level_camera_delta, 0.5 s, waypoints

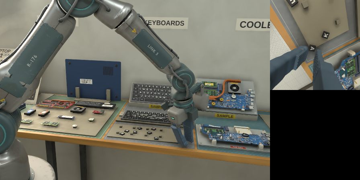R 198 404 789, 21 96 18, 74 -28 61, 18. Base. Camera 427, 1 27 96, 100 -2 0

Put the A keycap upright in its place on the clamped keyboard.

R501511502500500500500
